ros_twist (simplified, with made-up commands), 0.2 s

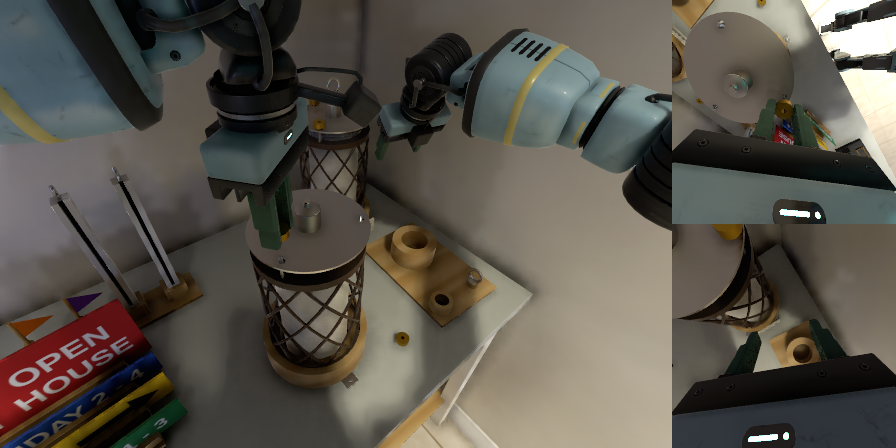R 735 -267 1036, 50 -1 -87, 10 -99 7, 68. L 448 -12 1123, -1 0 -100, -89 45 0, 24. Base. Head -12 41. Camera 180 -18 1355, 74 -16 -66, -21 -98 0

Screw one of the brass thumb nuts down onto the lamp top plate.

right_twist: {linear: {x: 0.000, y: 0.000, z: 0.000}, angular: {x: 0.00, y: 0.00, z: 0.00}}
right_gripper: {position: 0.068}
left_twist: {linear: {x: -0.001, y: -0.001, z: -0.010}, angular: {x: 0.00, y: 0.00, z: 0.09}}
left_gripper: {position: 0.014}
cmd_vel: {linear: {x: 0.000, y: 0.000}, angular: {z: 0.00}}
head: {pan: 0.00, tilt: 0.00}
